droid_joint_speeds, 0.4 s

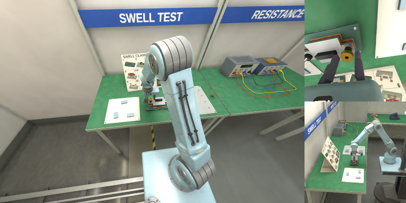R joints -24 30 -9 110 -4 47 -2, 512 139 79, 0 1 -100, -1 100 1, 40. Torso joints 457. Base. Head -8 50. Camera 17 174 635, 64 -9 -76, -13 -99 0

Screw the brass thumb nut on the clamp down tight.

[0.45, -0.07, 0.57, 0.12, -0.43, -0.07, -1.66, 0.44, 0.000, 0.000, 0.000, 0.000, 0.00, 0.00]
